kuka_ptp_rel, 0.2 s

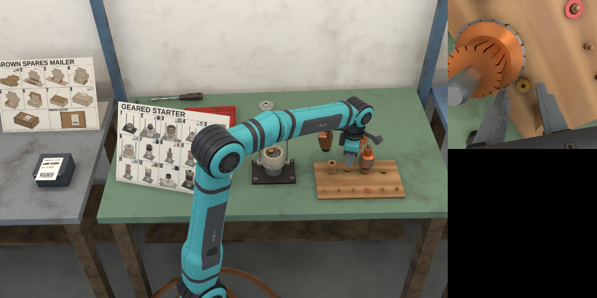R joints 76 7 102 0 71 -129, 223 -634 67, 0 0 -100, -81 59 0, 32. Base. Camera -911 141 1391, 71 -19 -68, -33 -94 -7

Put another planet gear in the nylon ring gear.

PTP_REL {A1 0.02, A2 0.62, A3 1.59, A4 0.00, A5 -2.21, A6 -0.02}
